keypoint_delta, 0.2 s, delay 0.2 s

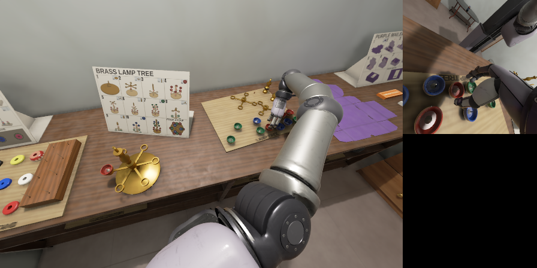R 344 492 427, 0 100 0, -44 0 -90, 50, tips 13 8 105, 20 70 105, 5 71 105, -9 33 55. Base. Head -31 54. Camera 558, 0 81 59, 100 0 0

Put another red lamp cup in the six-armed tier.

R500510499491500496508499504t500503500i500496500m500496500r500500499 B500500500
